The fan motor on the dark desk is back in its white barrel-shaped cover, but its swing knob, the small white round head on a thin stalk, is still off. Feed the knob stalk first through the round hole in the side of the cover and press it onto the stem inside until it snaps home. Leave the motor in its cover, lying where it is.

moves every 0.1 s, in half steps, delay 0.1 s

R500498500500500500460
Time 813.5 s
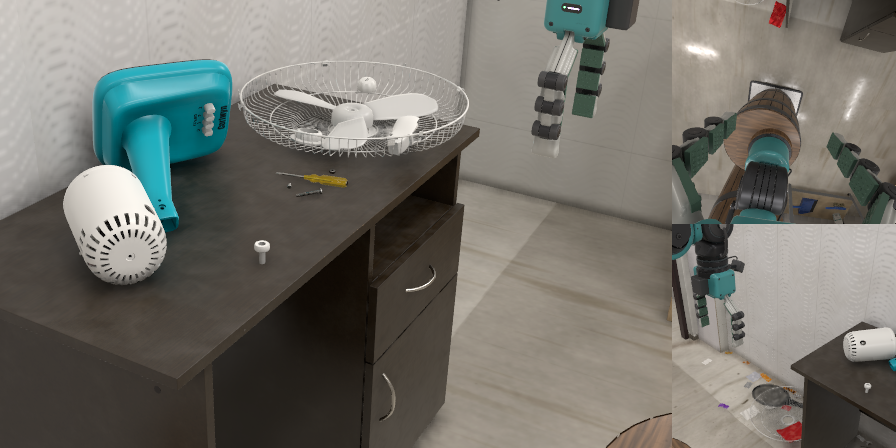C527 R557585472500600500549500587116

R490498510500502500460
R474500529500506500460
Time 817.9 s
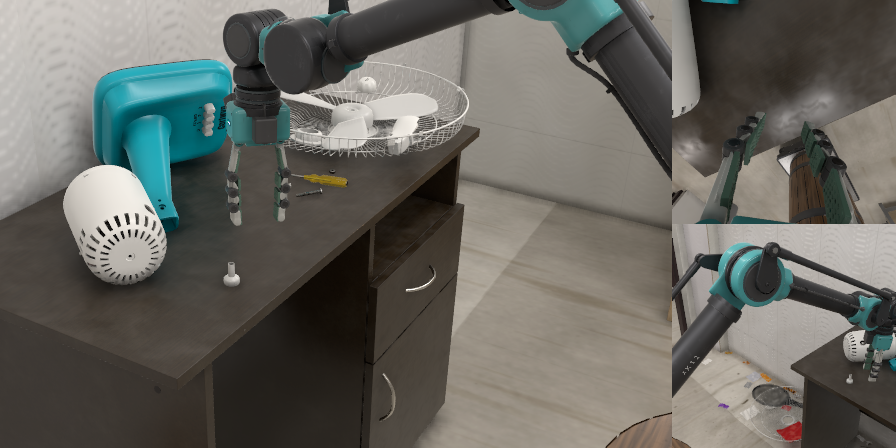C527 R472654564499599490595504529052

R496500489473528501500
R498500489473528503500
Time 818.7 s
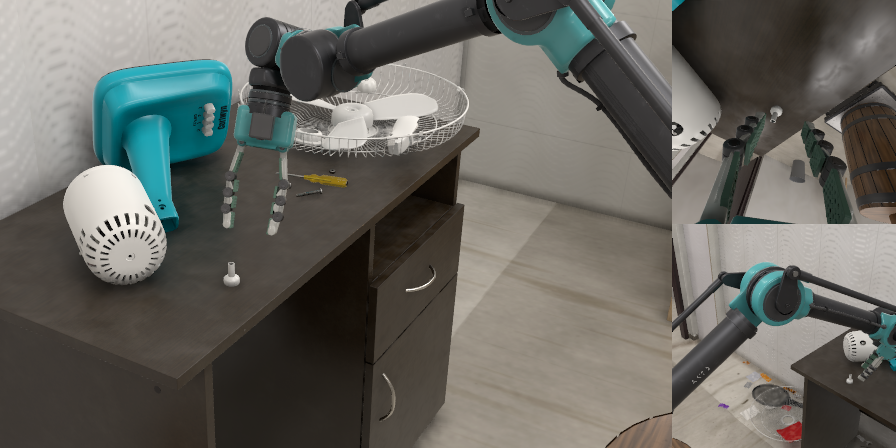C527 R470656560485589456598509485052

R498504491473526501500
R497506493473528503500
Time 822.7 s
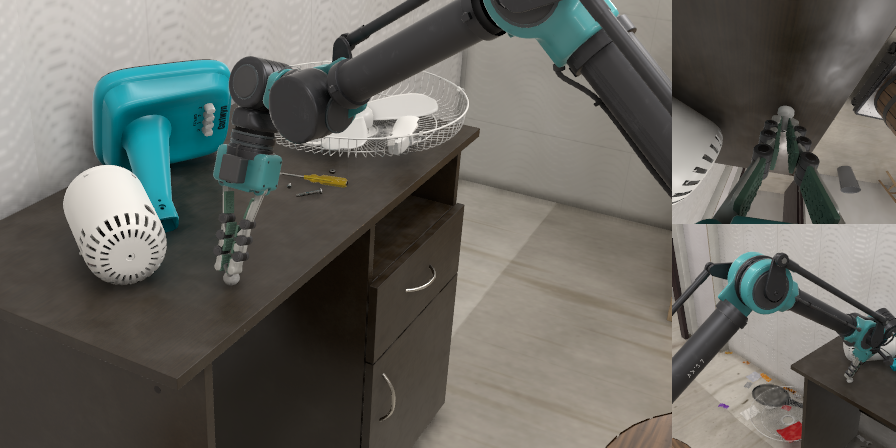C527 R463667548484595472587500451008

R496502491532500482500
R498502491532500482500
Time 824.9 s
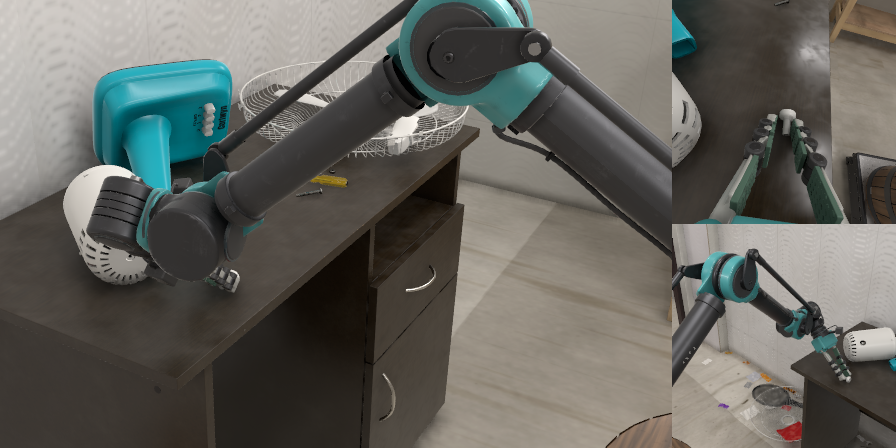C527 R460671542535570562587500451028

hold
hold
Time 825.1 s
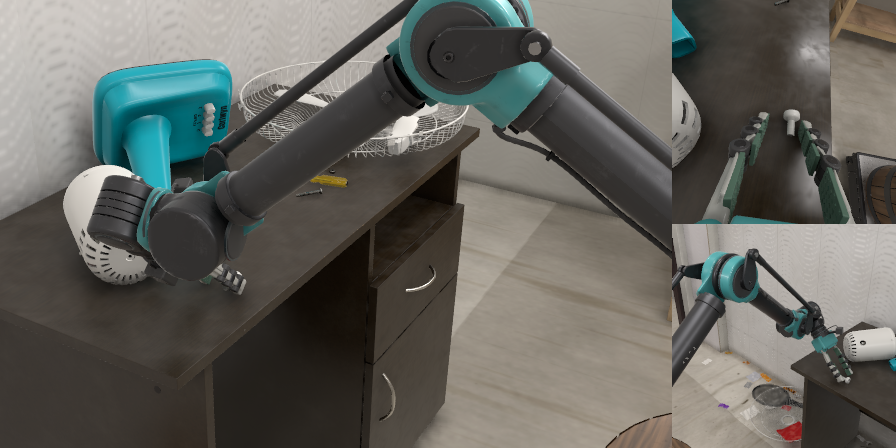C527 R460671542535571562587500451043

hold
hold
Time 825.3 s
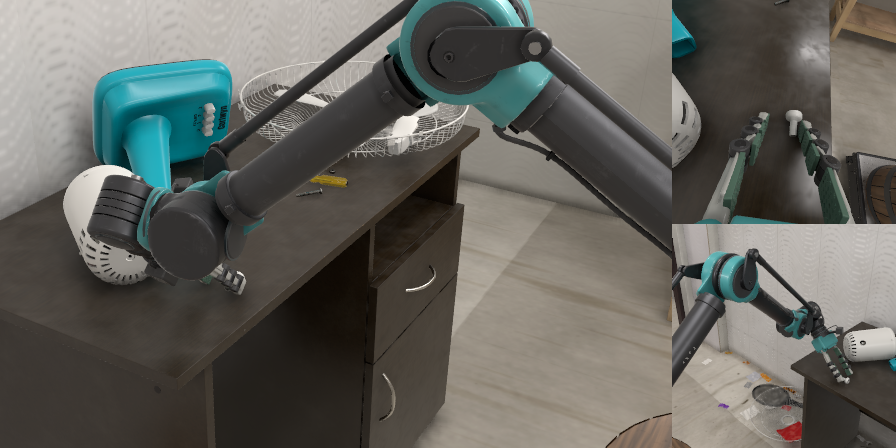C527 R460671542535571561587500451044

hold
R502498500
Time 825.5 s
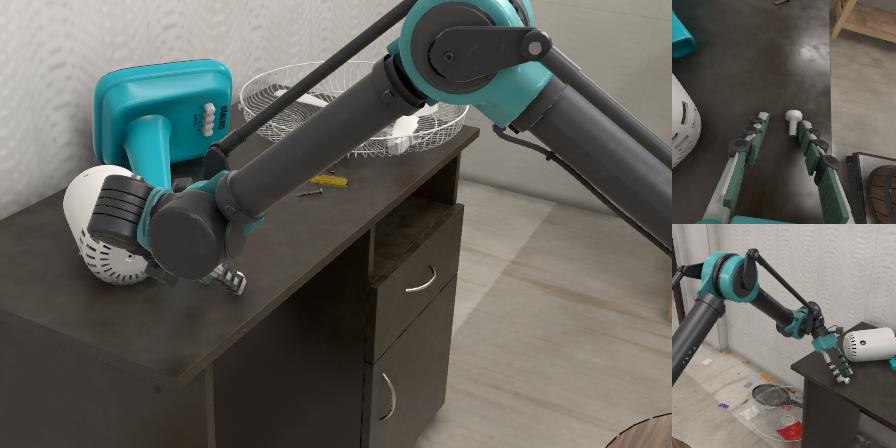C527 R460671542535571561587500451043

hold
hold
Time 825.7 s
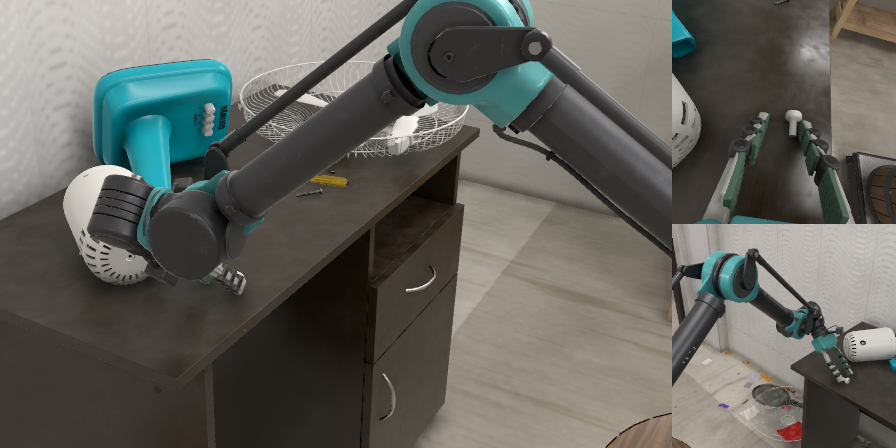C527 R460671542535571561587500451043

hold
hold
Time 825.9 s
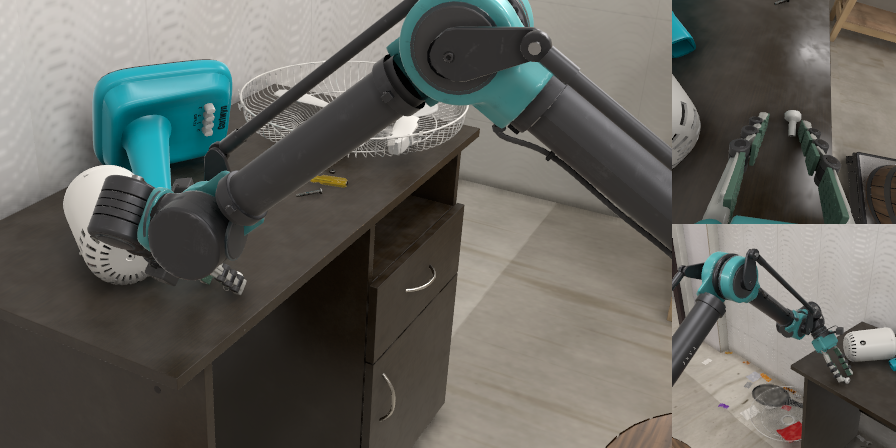C527 R460671542535571561587500451043

R502488500495500505500
R504482503486500507500
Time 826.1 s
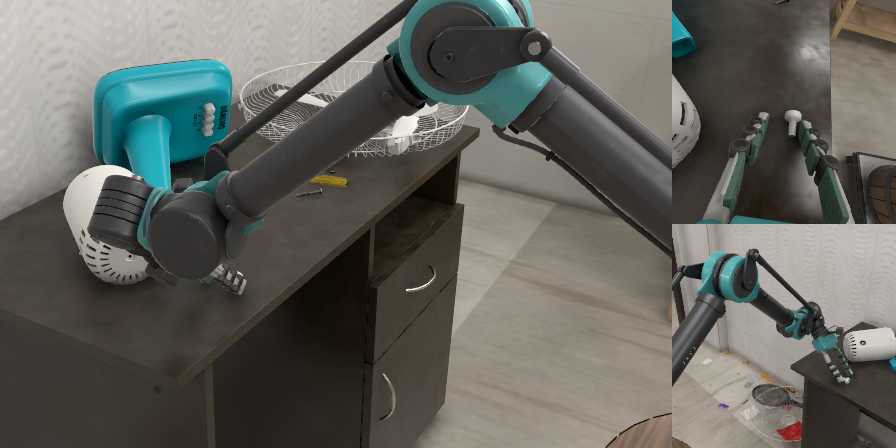C527 R460671542535571561587500451043

R505480505477500514500
R505482507470500518500
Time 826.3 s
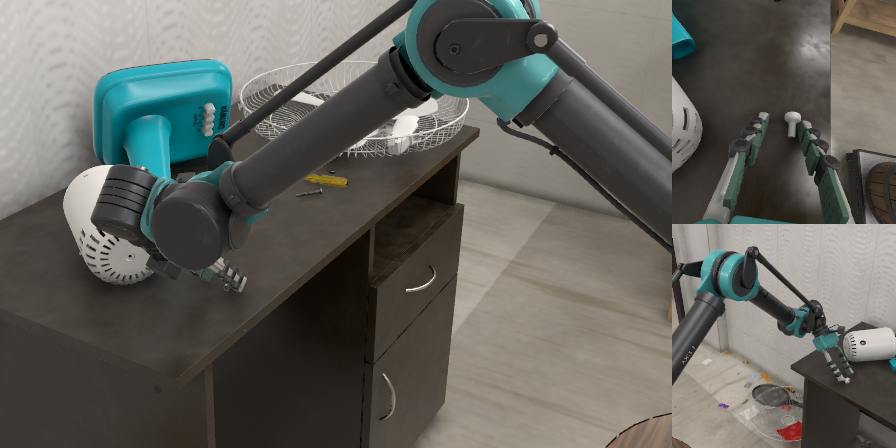C527 R460670542533574558587500451043

R507482507467500520500
R506486509465500519500
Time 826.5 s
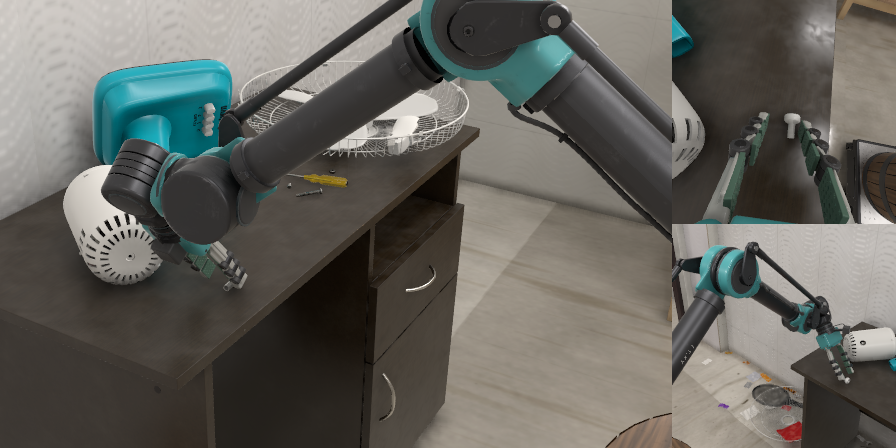C527 R460668543527584547587500451043

R508486510465500519500
R510488512467500520500
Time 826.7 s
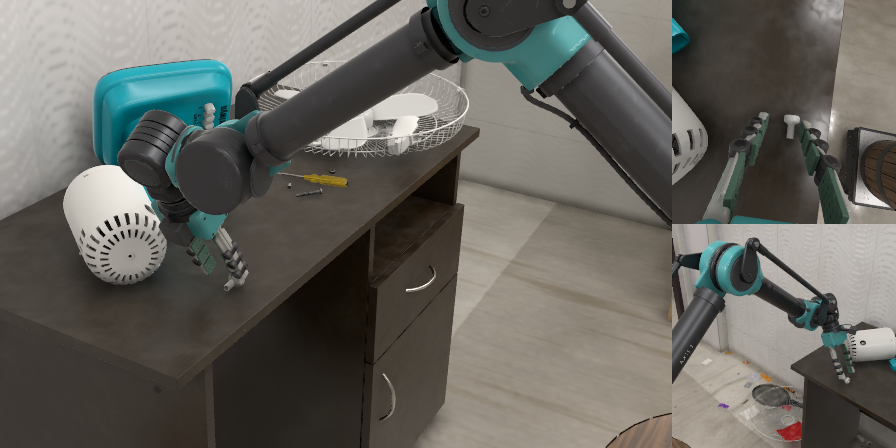C527 R461667544522589539587499451043

R510488510467500520500
R508490512465500521500
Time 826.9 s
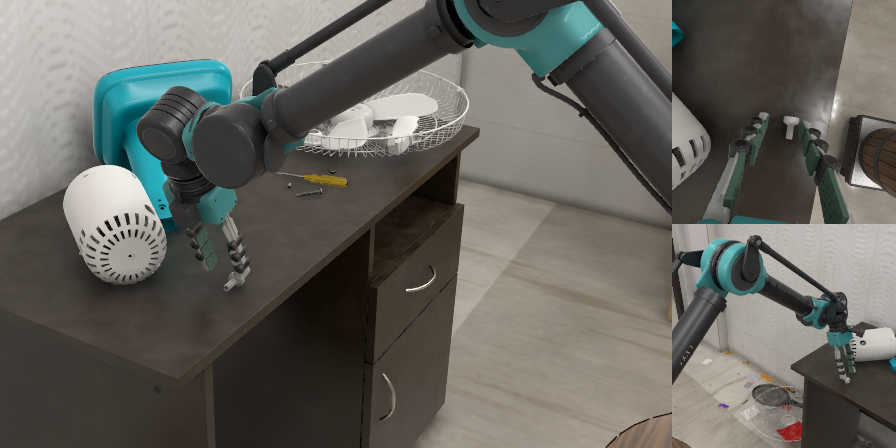C527 R462666545516595528587499451043

R508490512465500521500
R510490512465500519500
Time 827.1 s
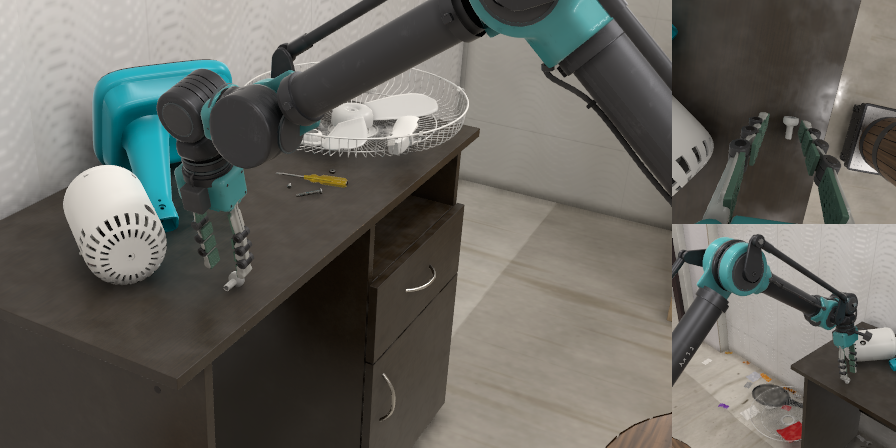C527 R462665546509598515587500451043

R510490512467500520500
R509492514467500520500
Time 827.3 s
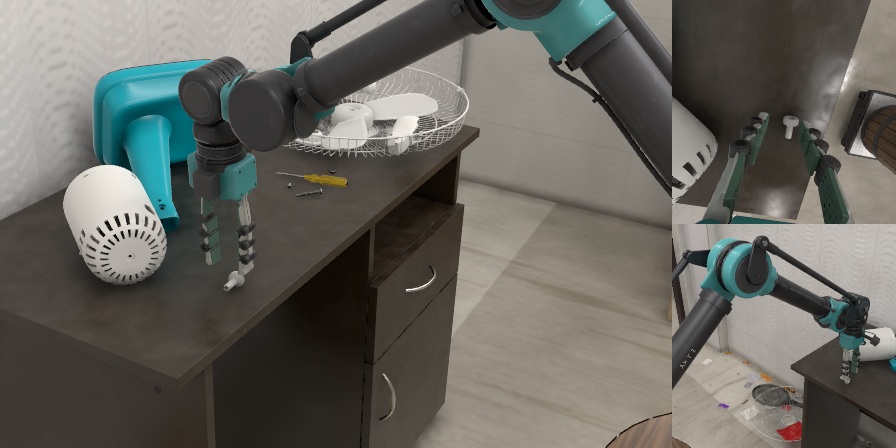C527 R463664548500600500587500451043

R508492512465500519500
R508494512465500519500
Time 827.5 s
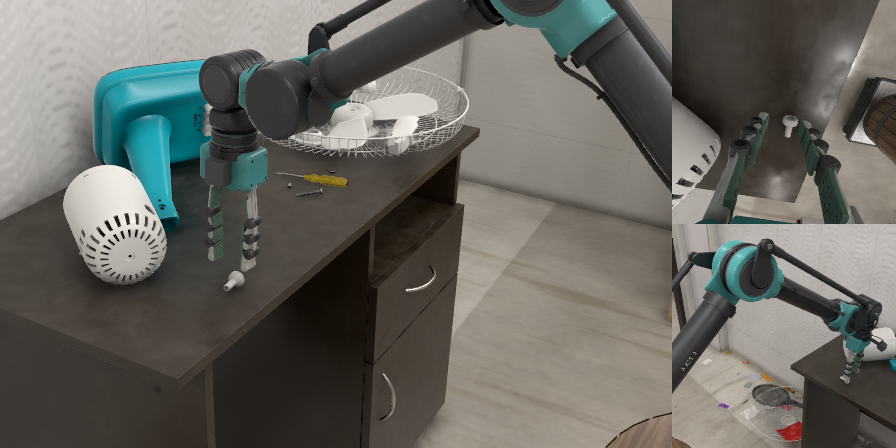C527 R464664550493599487587500451043

R510494512465500519500
R509494514467500520500
